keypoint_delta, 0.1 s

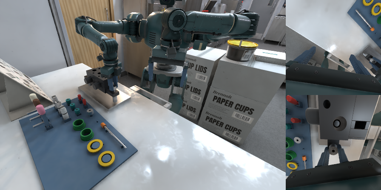R -144 389 643, 0 100 0, 45 0 90, 26. L 94 264 493, 0 100 0, -94 0 34, 110. Base. Camera 498, 1 56 83, 100 -2 0

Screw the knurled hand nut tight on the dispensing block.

R499500500483500492514500508 L500500500
